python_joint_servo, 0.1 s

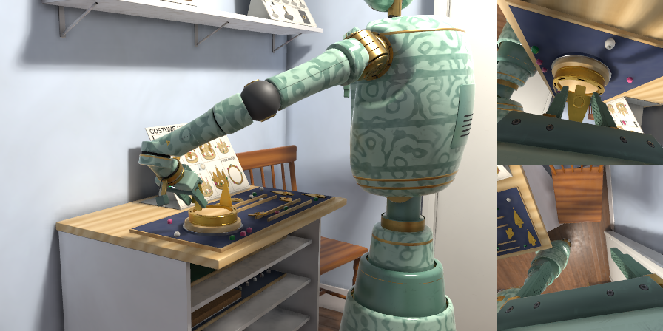R joints 49 86 -25 115 150 -140 83, 351 -448 370, 0 0 -100, 0 -100 0, 110. L joints 55 61 -74 51 161 -95 -89, 435 439 102, 0 -71 -71, 100 0 0, 43. Torso joints 370. Base. Camera -443 1532 438, 53 -83 -17, -84 -54 0
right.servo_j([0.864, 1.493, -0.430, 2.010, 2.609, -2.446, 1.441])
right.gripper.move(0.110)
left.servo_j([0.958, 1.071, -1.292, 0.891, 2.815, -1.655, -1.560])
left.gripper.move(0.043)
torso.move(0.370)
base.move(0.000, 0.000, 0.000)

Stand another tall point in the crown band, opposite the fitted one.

left.servo_j([0.954, 1.067, -1.292, 0.887, 2.814, -1.651, -1.565])
left.gripper.move(0.033)
